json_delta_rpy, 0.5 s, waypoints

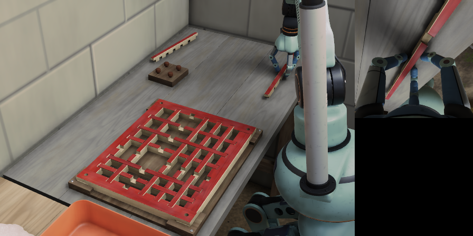R 162 -371 22, 0 0 -100, -100 -3 0, 34, tips 0 -25 147, 22 12 146, -21 13 146. Base. Camera -245 1161 889, 40 -71 -58, -87 -49 0

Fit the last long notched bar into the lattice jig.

{"arm": {"position": {"x": 0.0, "y": -0.1, "z": 0.2}, "grip": 0.04, "thumb": {"thumb_x": 0.0, "thumb_y": 9.9, "thumb_z": -2.1}, "index": {"index_x": -9.1, "index_y": -5.5, "index_z": -2.1}, "middle": {"middle_x": 9.3, "middle_y": -5.8, "middle_z": -2.2}}, "base": {"forward": 0.0, "left": -0.1, "turn_left": 0.0}}
